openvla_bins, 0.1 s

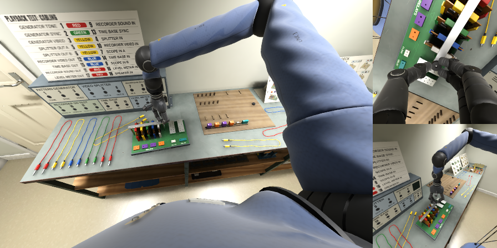R -144 -26 748, 0 62 79, -60 -63 50, 14, tips 0 -19 176, 15 18 177, -15 18 178. Base. Head -7 52. Camera 711, 0 -61 -79

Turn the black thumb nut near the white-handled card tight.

128 128 128 128 109 103 30 128 127 128 128 129 128 128 129 128 128 128 128 128 128
